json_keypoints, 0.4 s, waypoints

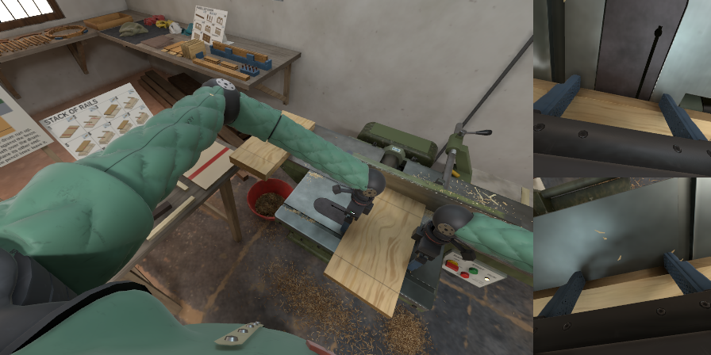R 558 -384 849, -1 -1 -100, -94 34 0, 110. L 637 -168 850, 0 1 -100, 94 -34 0, 110. Base. Head 16 49. Camera 139 14 1581, 63 18 -76, 27 -96 -1
{"right": {"points": [559.0, -382.5, 969.0, 619.3, -406.4, 849.0, 497.4, -361.6, 849.1]}, "left": {"points": [637.3, -169.1, 970.1, 698.2, -190.3, 849.9, 576.5, -145.6, 850.3]}, "base": [0.0, 0.0, 0.000], "head": [0.278, 0.851]}

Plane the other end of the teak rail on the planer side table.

{"right": {"points": [574.1, -343.2, 971.0, 635.0, -364.6, 850.9, 513.1, -320.6, 851.2]}, "left": {"points": [648.0, -138.4, 971.8, 708.5, -160.4, 851.5, 586.2, -116.3, 852.1]}, "base": [0.1, 0.1, 0.001], "head": [0.275, 0.849]}
